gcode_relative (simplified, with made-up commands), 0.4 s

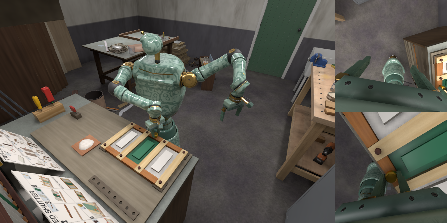R 435 126 70, 0 0 -100, 85 -53 0, 30. L 282 538 217, 0 0 -100, 70 -71 0, 110. Base. Camera 1123 444 827, -75 -26 -61, -34 94 1

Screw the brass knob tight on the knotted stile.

T1 G91 G1 X-0.2 Y0.5 Z-0.1 A0.0 B0.0 C-1.8 S21.4
